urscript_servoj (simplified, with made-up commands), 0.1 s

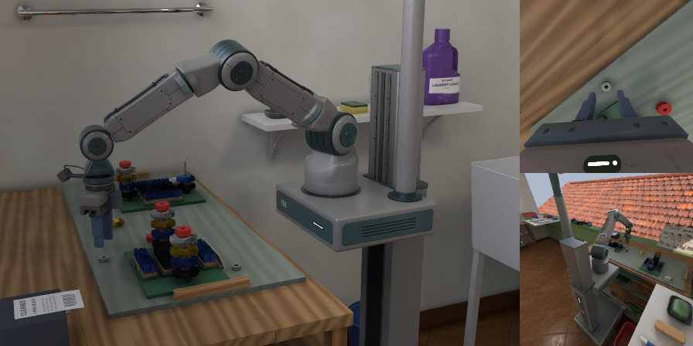R joints -18 53 -21 72 19 58 29, 690 64 950, 0 -1 -100, -57 -82 1, 39. Torso joints 575. Base. Camera 896 1451 1465, -38 -89 -26, -92 40 -2
servoj([-0.3119, 0.9241, -0.3696, 1.2612, 0.3343, 1.0118, 0.5041])
rq_move(165)
set_torso([0.575])
set_base([0.000, 0.000, 0.0000])

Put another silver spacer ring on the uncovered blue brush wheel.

servoj([-0.3045, 0.9582, -0.3596, 1.2617, 0.3415, 0.9771, 0.4987])
set_base([0.000, 0.000, 0.0001])
